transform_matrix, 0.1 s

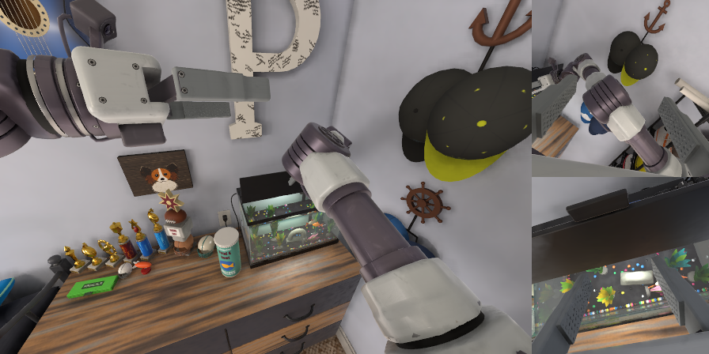R 753 -384 417, 63 -1 -77, -1 -100 0, 74. L 397 -70 800, 26 -96 -7, -92 -27 30, 104. Camera 144 -29 828, 83 -27 -49, -31 -95 0
right matrix: 0.774 -0.013 0.633 0.753 -0.009 -1.000 -0.010 -0.384 0.633 0.002 -0.774 0.417; gripper: 0.074
left matrix: 0.303 -0.917 0.260 0.397 0.012 -0.269 -0.963 -0.070 0.953 0.295 -0.071 0.800; gripper: 0.104

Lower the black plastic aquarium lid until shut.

right matrix: 0.668 -0.005 0.744 0.760 0.000 -1.000 -0.007 -0.384 0.744 0.005 -0.668 0.464
left matrix: 0.303 -0.917 0.261 0.397 0.012 -0.270 -0.963 -0.070 0.953 0.294 -0.071 0.800
